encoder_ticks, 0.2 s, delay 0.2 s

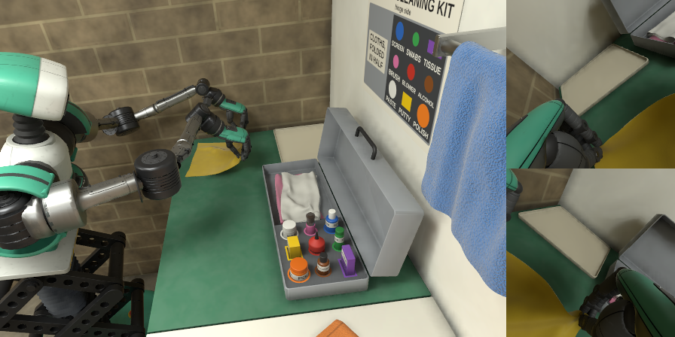R joints 101 -7 -90 64 -133 77 -99, 618 161 77, 10 5 -99, 99 -7 9, 0, tips 17 37 124, 22 51 125, 8 48 125, -13 47 121, -27 49 109. L joints 61 52 -30 81 64 -66 -3, 662 354 70, 8 -5 -100, -97 24 -9, 0, tips 17 -36 123, 22 -48 125, 4 -44 124, -12 -47 122, -28 -49 110. Torso joints 167. Base. Camera 432 -885 707, 17 82 -55, 96 -27 -10
3197,1970,1022,2780,537,2924,925,0,17,37,124,22,51,125,8,48,125,-13,47,121,-27,49,109,2738,2634,1711,2975,2771,1292,2019,0,17,-36,123,22,-48,125,4,-44,124,-12,-47,122,-28,-49,110,167,0,0,2048

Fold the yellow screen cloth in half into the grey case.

3218,1989,1022,2821,530,2944,937,0,19,67,109,19,33,116,5,38,120,-13,47,121,-27,48,109,2731,2651,1727,3018,2771,1295,2044,0,19,-66,109,19,-30,116,5,-38,120,-12,-47,122,-28,-49,110,167,0,0,2048
